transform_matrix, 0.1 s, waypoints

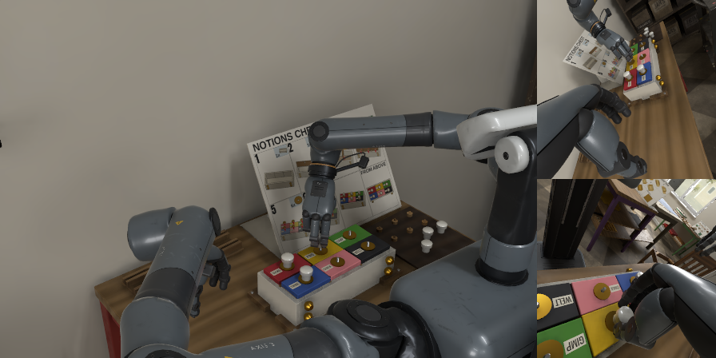R 558 -92 126, 1 1 -100, -68 73 0, 20, tips 16 26 123, 25 62 125, 6 63 125, -14 43 57. L 438 260 209, 1 0 -100, -52 85 0, 66, tips 17 -6 124, 27 -88 125, 6 -88 125, -13 -40 67. Base. Camera -333 623 936, 73 -47 -50, -54 -84 0
right matrix: -0.732 -0.682 0.008 0.558 -0.682 0.732 0.007 -0.092 -0.010 0.000 -1.000 0.126; gripper: 0.020; thumb: 0.016 0.026 0.123; index: 0.025 0.062 0.125; middle: 0.006 0.063 0.125; ring: -0.014 0.043 0.057
left matrix: -0.853 -0.522 0.006 0.438 -0.522 0.853 0.000 0.260 -0.005 -0.003 -1.000 0.209; gripper: 0.066; thumb: 0.017 -0.006 0.124; index: 0.027 -0.088 0.125; middle: 0.006 -0.088 0.125; ring: -0.013 -0.040 0.067
base: 0.000 0.000 0.000

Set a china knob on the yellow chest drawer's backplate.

right matrix: -0.732 -0.681 -0.004 0.558 -0.681 0.732 0.004 -0.092 0.000 0.006 -1.000 0.125; gripper: 0.007; thumb: 0.017 0.035 0.122; index: 0.025 0.056 0.123; middle: 0.006 0.060 0.124; ring: -0.013 0.043 0.057
left index: 0.028 -0.088 0.125
